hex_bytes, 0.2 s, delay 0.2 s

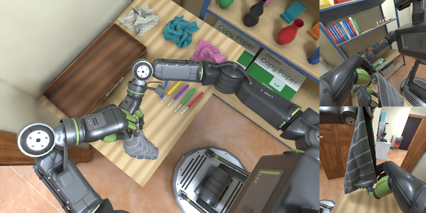R -81 776 112, 19 82 -54, -73 -25 -64, 34, tips 15 23 124, 21 71 125, 4 73 125, -13 70 122, -27 72 109. L -68 572 75, 45 89 -8, -78 34 -52, 0, tips 15 -43 123, 20 -55 125, 5 -49 124, -13 -47 122, -28 -50 109. Base. Camera 933, 1 97 25, 100 -1 0

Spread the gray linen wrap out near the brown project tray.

800800800800800800DE58038447F08007CC7F17FF7DB7FE8007E38007FE7E7800800800800800800800FFF800800800800800800800800800800800800800800800800800800
